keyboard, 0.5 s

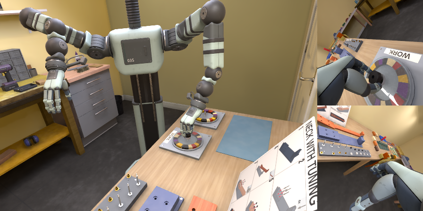R -355 253 602, 0 100 0, 1 0 -100, 81, tips 13 -10 103, 18 89 104, 3 90 105, -11 90 102. L 81 474 687, -1 100 0, 75 1 66, 15, tips 13 -20 104, 13 -58 105, 5 -38 52, -9 -36 47. Base. Camera 526, -4 43 90, 100 9 0

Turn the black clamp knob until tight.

L> a1 k1 e34 x15
